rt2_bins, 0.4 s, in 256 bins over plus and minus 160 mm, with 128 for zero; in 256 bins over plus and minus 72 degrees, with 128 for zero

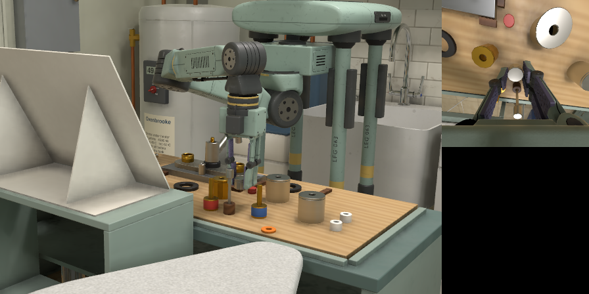R 709 205 72, 0 0 -100, -16 99 0, 28. Camera 1732 893 412, -79 -57 -22, -59 81 2

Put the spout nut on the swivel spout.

0 96 87 164 128 128 144 214
